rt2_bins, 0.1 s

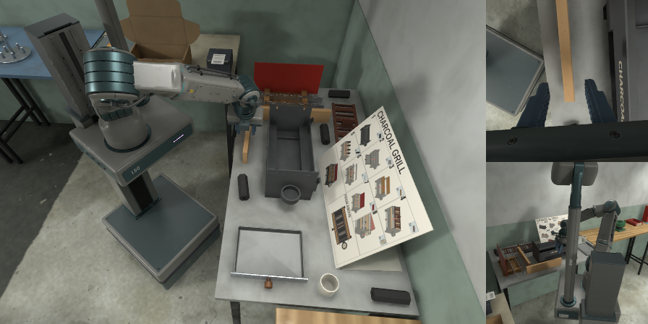R 394 264 142, -16 23 -96, 83 56 0, 41. Base. Camera 856 -301 857, -41 49 -77, 77 64 0

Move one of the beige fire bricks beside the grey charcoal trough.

0 118 143 120 131 132 128 161 128 128 128
